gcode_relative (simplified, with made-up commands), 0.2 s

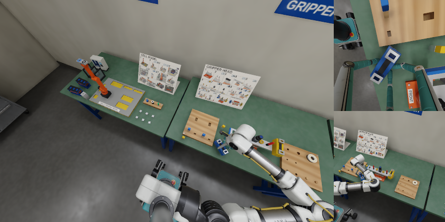R 461 -270 54, 0 0 -100, 77 -64 0, 31, tips 0 -38 199, 6 10 196, -12 9 196. Base. Camera 113 17 973, 43 20 -88, 41 -91 -1

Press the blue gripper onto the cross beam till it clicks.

G91 G1 X2.1 Y-0.7 Z23.0 A0.0 B0.0 C-5.1 S16.1
